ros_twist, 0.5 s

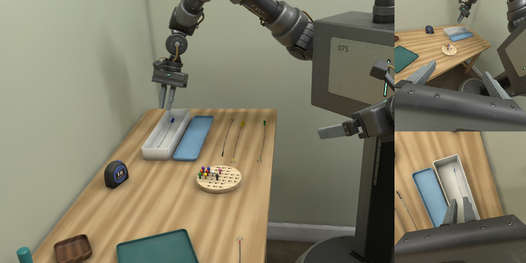R 477 -506 134, 36 6 -93, 59 -79 18, 15. L 456 200 290, -6 -88 -47, -100 5 4, 110. Camera 1101 671 650, -48 -77 -42, -82 56 -8

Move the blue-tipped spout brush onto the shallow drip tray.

right_twist: {linear: {x: 0.000, y: -0.044, z: -0.081}, angular: {x: -0.13, y: 0.60, z: 0.17}}
right_gripper: {position: 0.015}
left_twist: {linear: {x: 0.000, y: 0.000, z: 0.000}, angular: {x: 0.00, y: 0.00, z: 0.00}}
left_gripper: {position: 0.110}
